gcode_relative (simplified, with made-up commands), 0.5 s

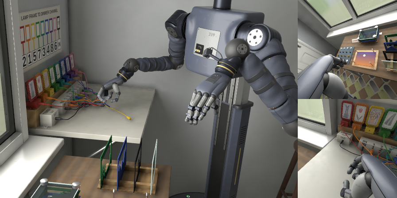R 366 -356 76, 29 40 -87, 78 -62 -2, 7, tips 17 31 107, 18 63 108, 7 43 74, -10 40 66, -22 39 59. L 422 292 260, 0 0 -100, -100 0 0, 96, tips 15 12 123, 21 -106 124, 4 -106 125, -13 -107 122, -28 -104 102. Base. Camera 1149 934 646, -59 -74 -34, -79 61 5

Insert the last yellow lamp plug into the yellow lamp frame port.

T1 G91 G1 X-56.8 Y31.5 Z-28.3 A-0.1 B-1.2 C30.7 S7.4
